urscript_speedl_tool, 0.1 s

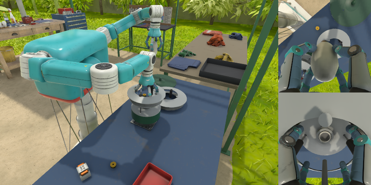R 45 486 733, 1 100 -1, 97 -1 25, 110, tips 0 -62 125, 63 0 124, 0 62 125, -61 0 125. L 99 307 1024, 0 100 0, 35 0 94, 45, tips 0 29 122, 30 0 123, 0 -29 122, -29 0 122. Base. Camera 679, 1 54 84, 100 -1 0

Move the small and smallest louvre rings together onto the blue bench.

speedl(in_tool([-0.003, 0.001, -0.155, 0.00, 0.00, 0.00]), a=5) # right
rq_move(0) # right
set_thumb([0.000, 0.000, 0.000]) # right
set_index([0.000, 0.000, 0.000]) # right
set_middle([0.000, 0.000, 0.000]) # right
set_ring([0.000, 0.000, 0.000]) # right
speedl(in_tool([0.000, 0.000, 0.000, 0.00, 0.00, 0.00]), a=5) # left
rq_move(195) # left
set_thumb([0.000, 0.000, 0.000]) # left
set_index([0.000, 0.000, 0.000]) # left
set_middle([0.000, 0.000, 0.000]) # left
set_ring([0.000, 0.000, 0.000]) # left
set_base([0.000, 0.000, 0.00])
